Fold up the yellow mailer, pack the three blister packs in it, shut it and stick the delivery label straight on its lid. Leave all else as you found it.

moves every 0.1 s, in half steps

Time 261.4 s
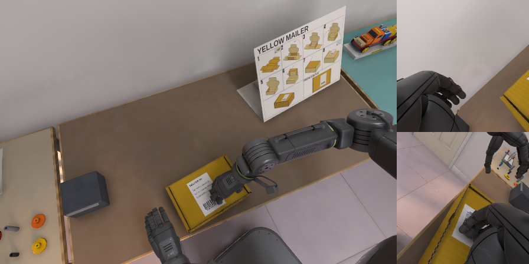C562 R515672287511599497410509457051t513508604i518571605m503572605r490571602l477573592e602627319 L469660267469582548536557426060t513497604i518425605m503425606r489424602l477422591e466629157

R496504516m500496501
R486504531
R479504544
R475502541m499499501
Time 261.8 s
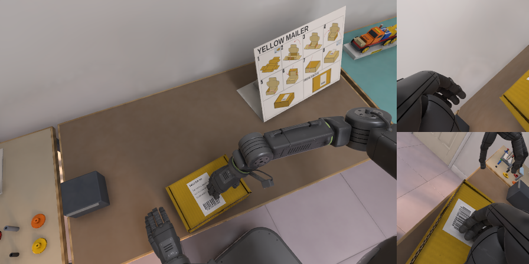C562 R512672292512599497410509457048t513508604i518571605m504567605r490571602l477573592e600626320 L469660267469582548536557426060t513497604i518425605m503425606r489424602l477422591e466629157

R469502521m499502501
R464502496m498504501
R460502479
R457502473m499507502
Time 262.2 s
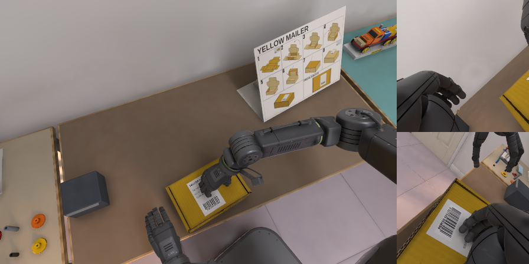C562 R506672292512599497410510457047t513508604i518571605m503564605r490571602l477573592e594626319 L469660267469582548536557426060t513497604i518425605m503425606r489424602l477422591e466629157

R457502471m500508502
R459502475m500509502
R464502496m500510502
R470502519m500511502
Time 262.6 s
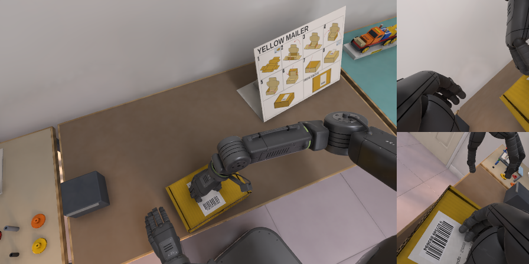C562 R499672289512599497410510457047t513508604i518571605m503566605r490571602l477573592e586628317 L469660267469582548536557426060t513497604i518425605m503425606r489424602l477422591e466629157

R472502535m500512502
R477502542m500512501
R498504538e499486510
R522504535500502498500m499508501
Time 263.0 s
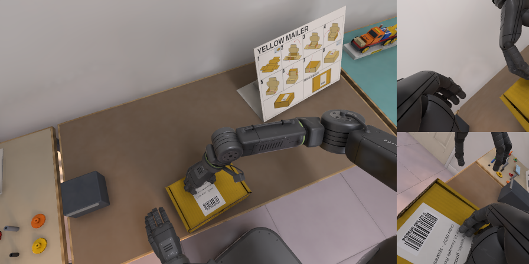C562 R496671295512599497410509457052t513508604i518571605m505576605r490571602l477573592e583626318 L469660267469582548536557426060t513497604i518425605m503425606r489424602l477422591e466629157

R538504533m498505501
R547506532m498502501
R549506530m497498501
R547506528m498495501
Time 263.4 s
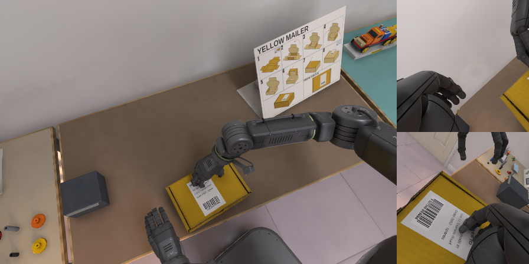C562 R502671300511599496410509458059t513508604i518571605m503589605r490571602l477573592e590624320 L469660267469582548536557426060t513497604i518425605m503425606r489424602l477422591e466629157

R534506520m498489501
R521506512m499485501
Rm500486501
Rm500486501
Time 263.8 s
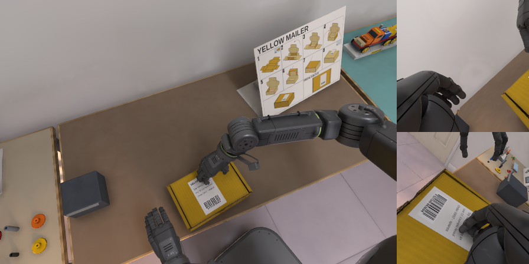C562 R505671302511599496410509458054t513508604i518571605m502579605r490571602l477573592e594624321 L469660267469582548536557426060t513497604i518425605m503425606r489424602l477422591e466629157

Rm500487500
R508500503t500495500i500504500m501490500r500505500l500502500
R517468506500502500500t500490500i500510500m501496500r500510500l500506499
R533434512499504506500i500509500m501498500
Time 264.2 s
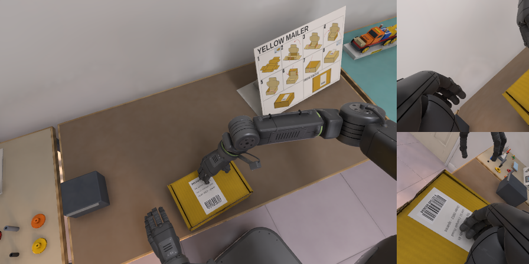C562 R507669302511599496410509458059t512502604i518577606m503571605r490577602l477577591e595623321 L469660267469582548536557426060t513497604i518425605m503425606r489424602l477422591e466629157

R552412520499504510500m500507500l500505498
R571416526499504512500m500508500l500504499
R585424532499504510500
R585434534499506510500
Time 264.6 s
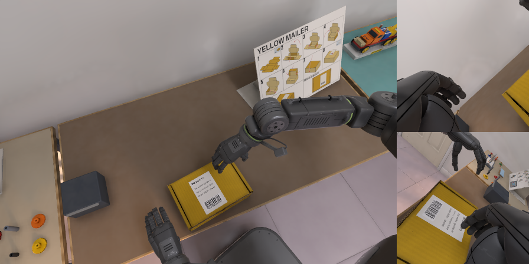C562 R519654307504600496408502461069t512498604i518580606m503579605r490581602l477580590e609617324 L469660267469582548536557426060t513497604i518425605m503425606r489424602l477422591e466629157

R560454525
R531478512m500501500
hold
hold
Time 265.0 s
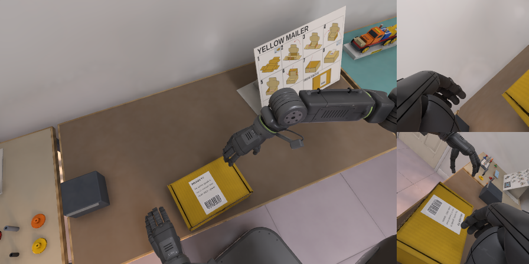C562 R524650310502600495407500462070t512498604i518580606m503580605r490581602l477580590e618613324 L469660267469582548536557426060t513497604i518425605m503425606r489424602l477422591e466629157

hold
hold
hold
hold
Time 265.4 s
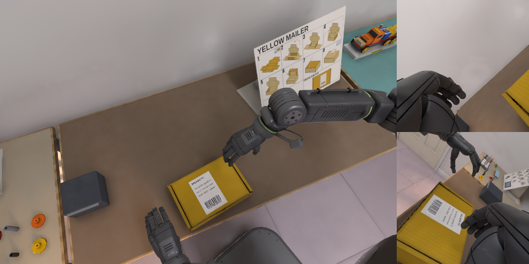C562 R524650310502600495407500462070t512498604i518580606m503581605r490581602l477580590e617613324 L469660267469582548536557426060t513497604i518425605m503425606r489424602l477422591e466629157

hold
hold
hold
hold
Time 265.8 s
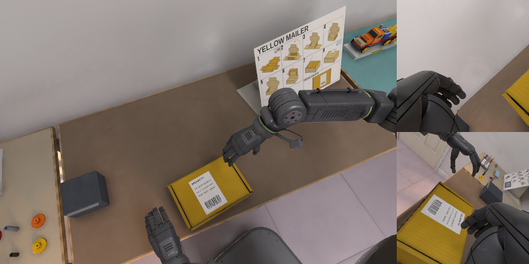C562 R524650310502600495407500462070t512498604i518580606m503581605r490581602l477580590e617613324 L469660267469582548536557426060t513497604i518425605m503425606r489424602l477422591e466629157

done
